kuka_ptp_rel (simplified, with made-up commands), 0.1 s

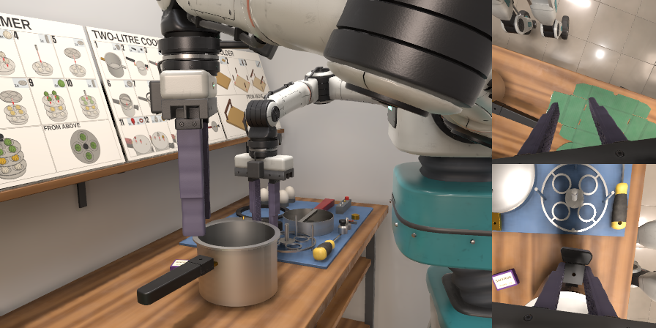R joints 97 38 -105 112 92 -79 2, 407 -142 107, 0 -1 -100, -95 31 0, 33. L joints 113 70 -92 114 -74 105 -119, 381 330 270, 0 0 -100, -26 97 0, 55. Torso joints 373. Base. Camera 194 789 412, 26 -95 -16, -97 -26 -3

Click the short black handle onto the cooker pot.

R: PTP_REL {A1 -0.11, A2 0.05, A3 -0.07, A4 -0.03, A5 -0.12, A6 0.09, A7 -0.06}
R: GRIP(0.0)
